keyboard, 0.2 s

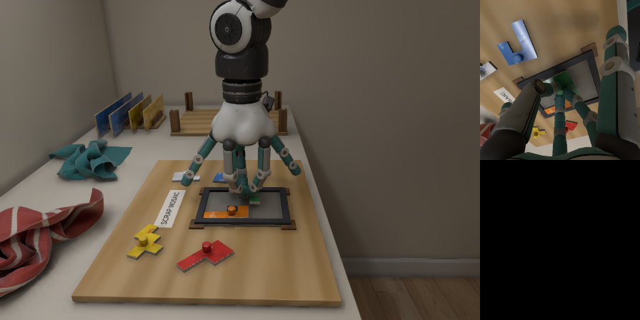R 1 277 517, 0 100 0, 15 0 -99, 8, tips 0 -11 146, 100 -32 140, 7 9 147, -7 10 146, -97 -32 142. Camera 322, -1 40 91, 100 2 0

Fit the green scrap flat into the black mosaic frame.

> f2 x8
